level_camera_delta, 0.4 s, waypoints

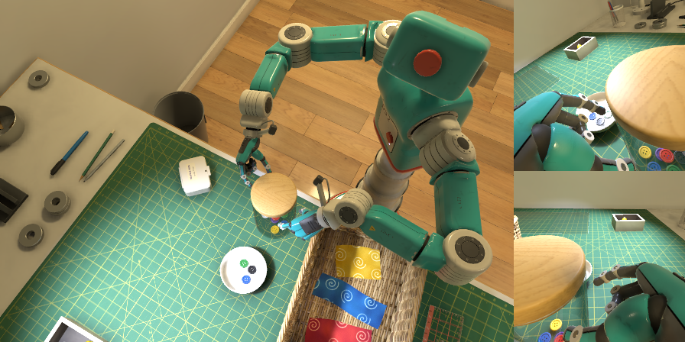R -44 906 406, 45 65 -62, -83 4 -56, 26, tips 11 5 83, 14 58 83, 4 24 47, -6 22 45, -13 23 41. L 27 904 305, -32 84 43, 79 -1 61, 27, tips 10 -4 82, 14 -58 83, 4 -24 48, -6 -22 45, -13 -22 41. Camera 1060, -5 91 42, 100 5 0

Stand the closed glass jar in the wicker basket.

R505500491500500500499t499500500i499500500m500500500r500500500l501500500 L493500508500499499499t499500500i500500500m500500500r500501499l501500500
